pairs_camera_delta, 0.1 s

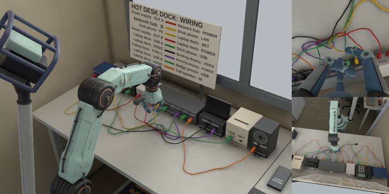R 37 71 1783, 7 74 67, -8 -67 74, 33, tips 0 28 102, 20 11 146, -20 11 147. Base. Camera 1179, -7 -81 -58

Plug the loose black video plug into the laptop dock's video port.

position x=-9 y=-1 z=+0 rotation rx=+0.0 ry=-0.4 rz=-0.3 thumb thumb_x=+0 thumb_y=+0 thumb_z=+0 index index_x=+0 index_y=+0 index_z=+0 middle middle_x=+0 middle_y=+0 middle_z=+0 | base forward=+0 left=+0 turn_left=+0.0
